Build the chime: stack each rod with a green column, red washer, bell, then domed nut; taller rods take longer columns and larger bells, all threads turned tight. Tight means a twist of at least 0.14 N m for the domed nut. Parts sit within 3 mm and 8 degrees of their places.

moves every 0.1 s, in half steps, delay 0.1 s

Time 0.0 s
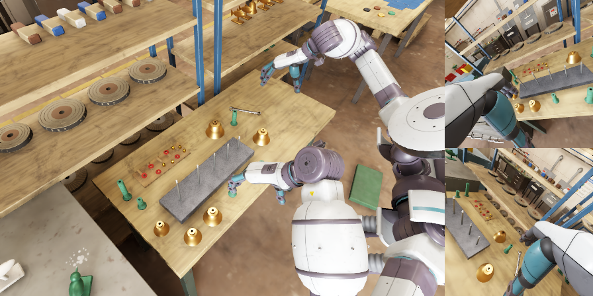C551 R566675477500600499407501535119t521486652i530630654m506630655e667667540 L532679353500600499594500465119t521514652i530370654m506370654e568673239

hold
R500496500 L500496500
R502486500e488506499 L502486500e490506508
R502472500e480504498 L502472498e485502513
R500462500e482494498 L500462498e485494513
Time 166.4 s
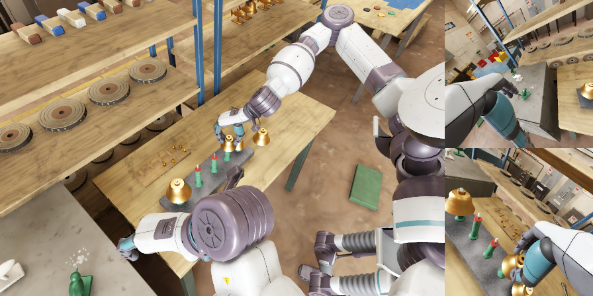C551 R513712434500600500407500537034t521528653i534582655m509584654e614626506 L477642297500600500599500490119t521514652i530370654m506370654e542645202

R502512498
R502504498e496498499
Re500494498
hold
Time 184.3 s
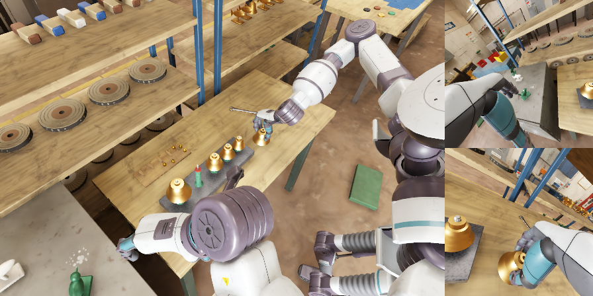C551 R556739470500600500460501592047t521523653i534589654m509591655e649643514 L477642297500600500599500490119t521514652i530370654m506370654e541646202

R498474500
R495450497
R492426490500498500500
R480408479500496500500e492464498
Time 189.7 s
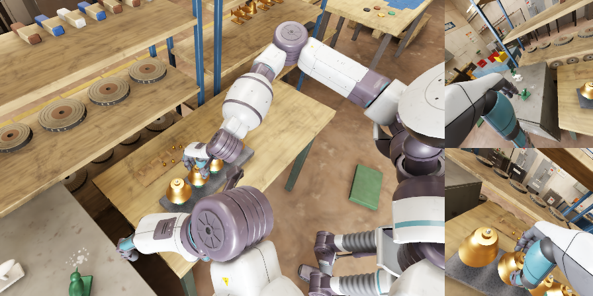C551 R483716400501600500428500569047t520523653i534589655m508591655e564627472 L477642297500600500599500490119t521514652i530370654m506370654e541646202

hold
R500498500
hold
hold
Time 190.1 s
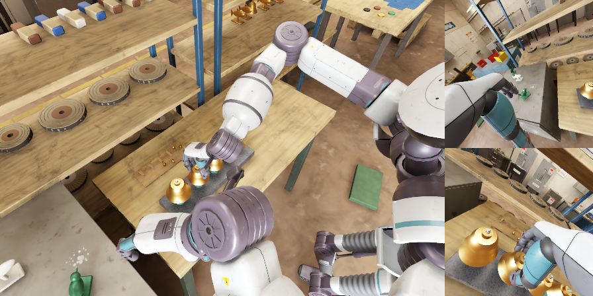C551 R483716400501600500428500569047t520523653i534589655m508591655e564627472 L477642297500600500599500490119t521514652i530370654m506370654e541646202

Rt502518497m500490497
hold
R500498500
hold
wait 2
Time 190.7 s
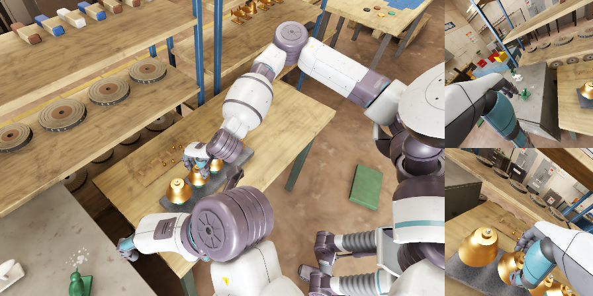C551 R483716400501600500428500569047t521523653i534589655m509591655e564627472 L477642297500600500599500490119t521514652i530370654m506370654e541646202

R500502500t501511498i499495499m500494498
R500504500t500502500i500499500m500499500
Rt500499500i500501500m500501500
R502502500
R502492500t500499500i500501500m500501500
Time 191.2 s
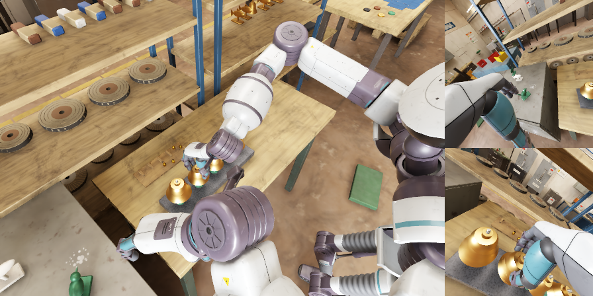C551 R483717401501600500428500569049t520521653i534589655m509592655e564627472 L478642297500600500599500490119t521514652i530370654m506370654e541646202

R500480500i500501500m500501500
R498456500t500496500i500504500m500504500
R497440503t500494500i500509500m500508500
R489438512t501494500i500509500
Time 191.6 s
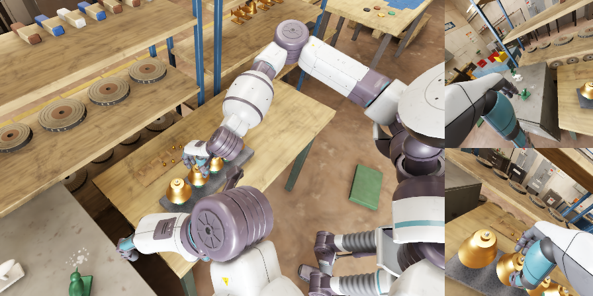C551 R483712401501600500428500569053t520520653i534592655m509594655e564625473 L477642297500600500599500490119t521514652i530370654m506370654e541646202

R481452522t501498500m500504499
R470476534498498500500
R465496539
R472506533
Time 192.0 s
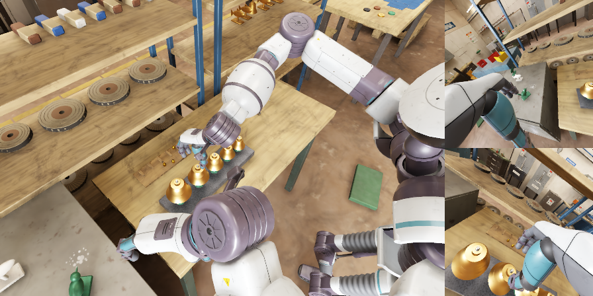C551 R479702405501600500427501569065t521515653i534600655m509600654e567620475 L478642297500600500599500490119t521514652i530370654m506370654e541646202

R481504520500498502500
R492500508
hold
hold
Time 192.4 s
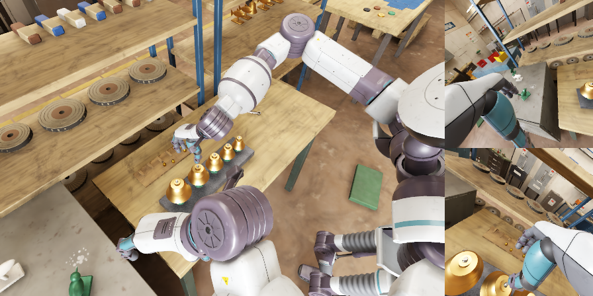C551 R475703410501600499426501568065t521515653i534600655m509600654e569622476 L477642297500600500599500490119t521514652i530370654m506370654e541646202

hold
hold
R498500500t500497501i498505501m500495498
Rt500488501i495514501m499478487
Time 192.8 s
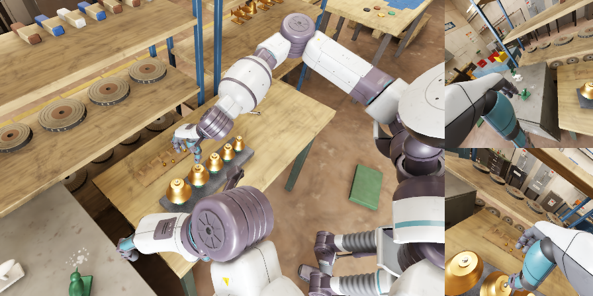C551 R475703410500600499426501568065t521515653i534601655m509600654e569622476 L477642297500600500599500490119t521514652i530370654m506370654e541646202

Rt500478500i491522500m499462466
Rt501477499i493522498m500462449
Rt501482497i493514496m503480457
Rt500491498m502492475
